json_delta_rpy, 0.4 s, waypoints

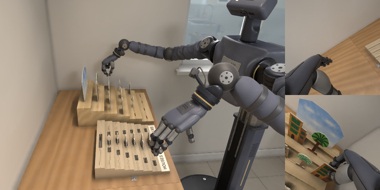R 575 -583 1008, 0 0 -100, 99 -16 0, 0, tips 15 38 124, 23 52 125, 6 52 125, -10 40 64, -21 39 58. L 557 352 1163, 0 0 -100, -100 0 0, 96, tips 15 12 123, 21 -106 124, 4 -106 125, -13 -107 122, -28 -104 102. Base. Camera 807 781 1549, -30 -84 -45, -95 31 6

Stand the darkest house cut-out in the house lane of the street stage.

{"right": {"position": {"x": -0.2, "y": 0.4, "z": 46.2}, "thumb": {"thumb_x": 2.3, "thumb_y": 15.5, "thumb_z": -5.4}, "index": {"index_x": -2.0, "index_y": -8.0, "index_z": -3.0}, "middle": {"middle_x": -0.1, "middle_y": -8.0, "middle_z": -3.0}, "ring": {"ring_x": 0.0, "ring_y": -0.1, "ring_z": -3.8}, "little": {"little_x": 0.3, "little_y": 0.0, "little_z": -3.5}}, "left": {"position": {"x": 0.0, "y": 0.4, "z": -0.1}}, "base": {"forward": -0.1, "left": 0.0, "turn_left": 0.0}}
